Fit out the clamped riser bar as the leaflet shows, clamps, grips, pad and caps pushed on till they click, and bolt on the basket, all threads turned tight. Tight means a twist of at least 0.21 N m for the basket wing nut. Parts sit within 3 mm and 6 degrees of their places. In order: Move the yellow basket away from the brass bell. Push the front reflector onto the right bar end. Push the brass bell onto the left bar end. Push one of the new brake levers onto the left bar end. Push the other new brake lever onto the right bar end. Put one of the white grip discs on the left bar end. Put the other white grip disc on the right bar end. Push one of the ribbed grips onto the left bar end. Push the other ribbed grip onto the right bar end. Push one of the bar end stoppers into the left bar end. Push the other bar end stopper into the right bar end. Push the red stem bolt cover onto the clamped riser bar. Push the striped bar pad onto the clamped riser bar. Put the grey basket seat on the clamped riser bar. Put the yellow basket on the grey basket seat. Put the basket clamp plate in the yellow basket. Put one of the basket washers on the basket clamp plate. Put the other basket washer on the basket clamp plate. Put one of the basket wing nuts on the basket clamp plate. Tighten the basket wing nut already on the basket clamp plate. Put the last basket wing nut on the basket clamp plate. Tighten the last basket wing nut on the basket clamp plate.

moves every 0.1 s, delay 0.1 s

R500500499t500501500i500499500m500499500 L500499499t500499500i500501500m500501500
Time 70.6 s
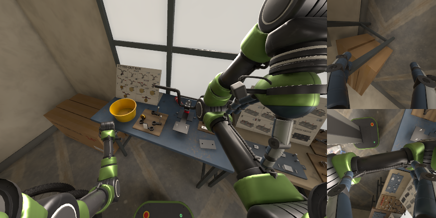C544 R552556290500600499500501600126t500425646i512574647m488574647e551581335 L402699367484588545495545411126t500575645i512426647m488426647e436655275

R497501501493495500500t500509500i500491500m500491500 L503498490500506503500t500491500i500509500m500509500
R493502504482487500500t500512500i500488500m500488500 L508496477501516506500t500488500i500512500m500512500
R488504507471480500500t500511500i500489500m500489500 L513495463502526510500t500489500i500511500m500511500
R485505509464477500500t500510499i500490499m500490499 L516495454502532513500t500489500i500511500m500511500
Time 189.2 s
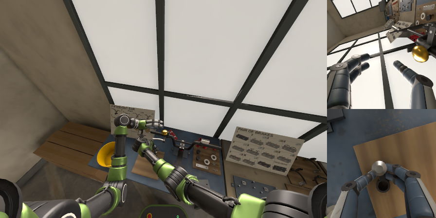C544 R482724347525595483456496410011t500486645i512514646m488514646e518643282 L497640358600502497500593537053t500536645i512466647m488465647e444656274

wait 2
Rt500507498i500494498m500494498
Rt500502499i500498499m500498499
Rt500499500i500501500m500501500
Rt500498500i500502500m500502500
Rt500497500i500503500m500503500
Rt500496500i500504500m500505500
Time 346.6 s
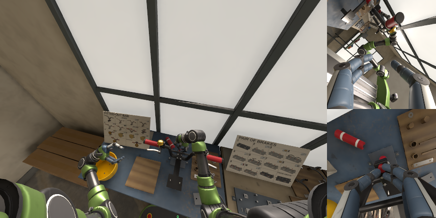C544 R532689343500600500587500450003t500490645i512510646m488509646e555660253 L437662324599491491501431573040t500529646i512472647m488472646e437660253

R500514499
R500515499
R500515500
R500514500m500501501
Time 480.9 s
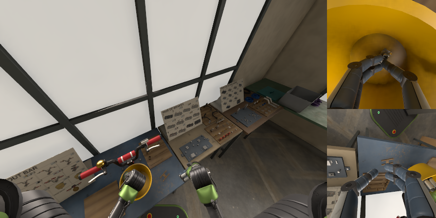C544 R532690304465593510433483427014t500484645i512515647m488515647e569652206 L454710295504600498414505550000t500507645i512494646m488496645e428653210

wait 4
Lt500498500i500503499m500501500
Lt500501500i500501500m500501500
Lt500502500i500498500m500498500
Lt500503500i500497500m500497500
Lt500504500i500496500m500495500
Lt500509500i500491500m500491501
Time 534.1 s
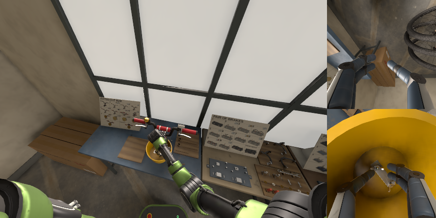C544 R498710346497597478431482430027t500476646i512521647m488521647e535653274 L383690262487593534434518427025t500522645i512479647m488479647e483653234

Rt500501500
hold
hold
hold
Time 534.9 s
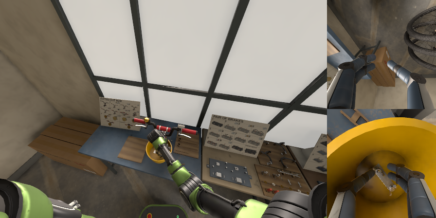C544 R499710345501597475430482430027t500477646i512521647m488521647e535652275 L383690262487593534434518427025t500522645i512479647m488479647e483653234

R503499492494500498500
R503499491494500498500t500502499
hold
hold
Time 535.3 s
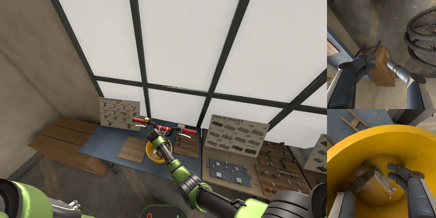C544 R500710343503595470430480431027t500477646i512521647m488521647e534652276 L383690261487593534434518427025t500522645i512479647m488479647e483653233

hold
hold
Rt500503499
hold
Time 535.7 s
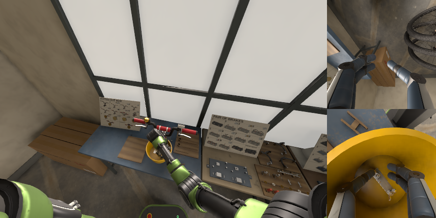C544 R500710343503595469430480432027t500477646i512521647m488521647e534652276 L383690261487593534434518427025t500522645i512479647m488479647e483653234

R500500497499500501500t500504499
R500499495497500501500
R499499492495501502500
R497499491494501503500
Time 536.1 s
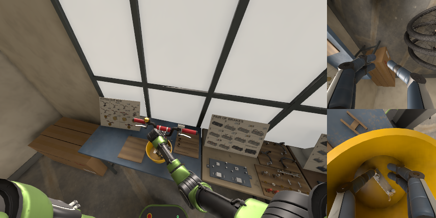C544 R500710342503595468430479432027t500477645i512521647m488521647e534652276 L383690261487593534434518427025t500522645i512479647m488479647e483653233

R496499491494501503500t500505500
R497499493
Rt500506499
hold
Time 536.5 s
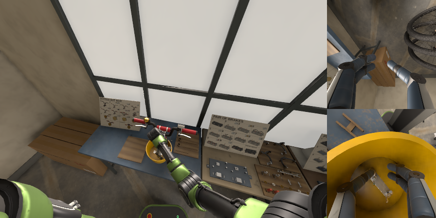C544 R499709340500593463430474434029t500475646i512521647m488521647e533651277 L383690261487593534434518427025t500522645i512479647m488479647e483652233

Rt500508498
hold
Rt500509498
hold
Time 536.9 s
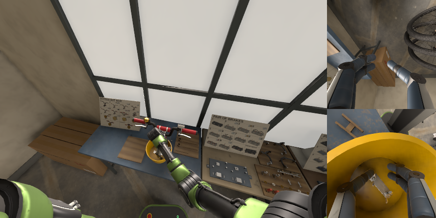C544 R499709340500593462430473434029t500475646i512521647m488521647e533651277 L383690261487593534434518427025t500522645i512479647m488479647e483652233

R497500495498500502500t500510497
R494499494497500504500
R494499494497500505500t500510497
Rt500510497
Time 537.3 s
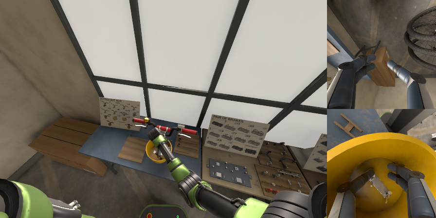C544 R499709340499592461430471434028t500476646i512521647m488521647e533651277 L383690261487593534434518427025t500522645i512479647m488479647e483652233

Rt500511497
Rt500512497
Rt500513497
hold
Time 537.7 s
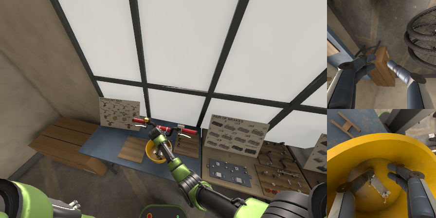C544 R498709339497592460431469435029t500475646i512521647m488521647e533651277 L382690261487593534434518427025t500522645i512479647m488479647e483652233

Rt500514496
R496500496
R494500496499500502500t500514496
R493500495499500503500t500515496
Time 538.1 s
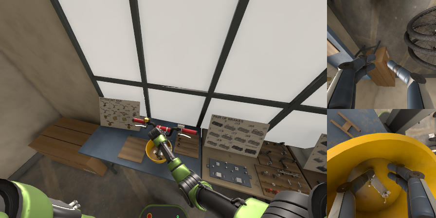C544 R498709339497592460431469435028t500476646i512521647m488521647e533651277 L382690261487593534434518427025t500522645i512479647m488479647e483652233

hold
hold
R495499496t500516495
hold
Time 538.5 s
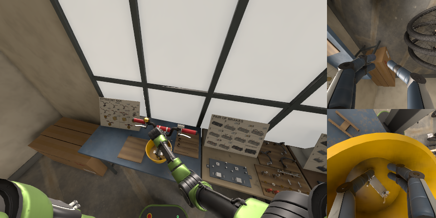C544 R497709339495591459431467435028t500476646i512521647m488521647e533651277 L382690261487593534434518427025t500522645i512479647m488479647e483652233

Rt500517495
hold
R497499498500499500500t500517495
R499499499501499497500t500517495
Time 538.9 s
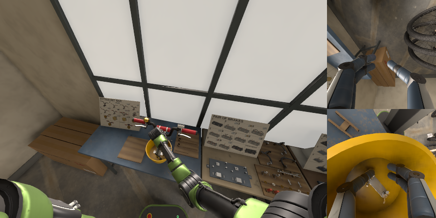C544 R497709339495591459431467435028t500476646i512521647m488521647e533651277 L382690261487593534434518427025t500522645i512479647m488479647e483652233

R501495500502499495500t500517495
R502487500503499495500
R502474501
R501460501t500506498
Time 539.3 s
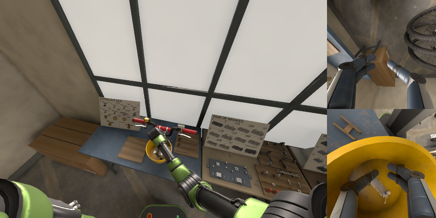C544 R499707339499592461430472434015t500489642i512521647m488521647e533651277 L383690261487593534434518427025t500522645i512479647m488479647e483653234

R503450505504500502500t500490503
R505444514510501506500t500487504
R508441522516502512500t500488503
R510439528522502516500
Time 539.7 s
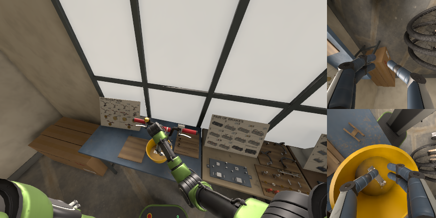C544 R500693342497594467431474433021t500483644i512521647m488521647e534651277 L383690262487593534434518427025t500522645i512479647m488479647e483653234

R512438531527502518500t500497501
R513437532530502519500
R513437532532502519500
R514437530533502519500
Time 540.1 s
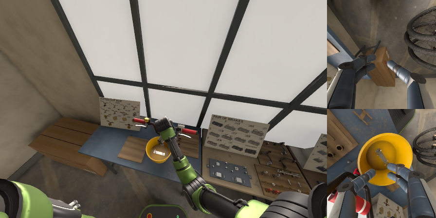C544 R502675353479597494433481428026t500478646i512521647m488521647e538653275 L383690262487593534434518427025t500522645i512479647m488479647e483653234

R514436529534501519500
R515436527535501518500
R514438524534501517500
R513443521531501515500
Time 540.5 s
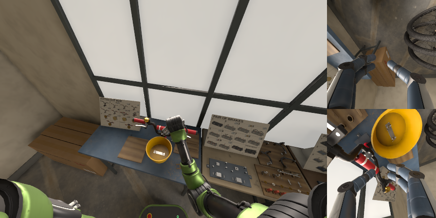C544 R506656363460588527435494424026t500478646i512521647m488521647e543656271 L383690262487593534434518427025t500522645i512479647m488479647e483653234

R510456515524501512500
R507471509515501508500
hold
hold
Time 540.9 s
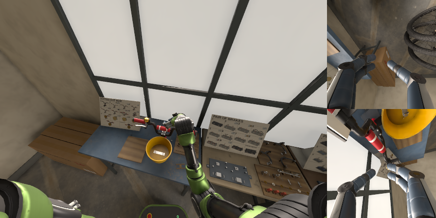C544 R508642368451573547434504425026t500478646i512521647m488521647e547657267 L383690262487593534434518427025t500522645i512479647m488479647e483653234

hold
hold
hold
hold
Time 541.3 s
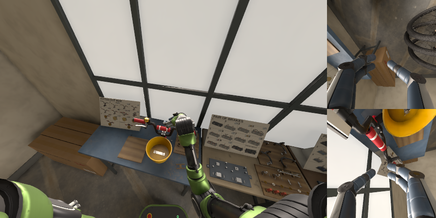C544 R509641369450572548434505425026t500478646i512521647m488521647e547657266 L383690262487593534434518427025t500522645i512479647m488479647e483653234

R500500499
hold
hold
hold
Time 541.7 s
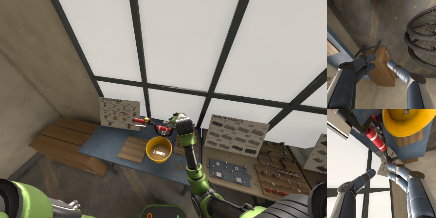C544 R509642369450572548434505425026t500478646i512521647m488521647e547657266 L383690262487593534434518427025t500522645i512479647m488479647e483653234

done
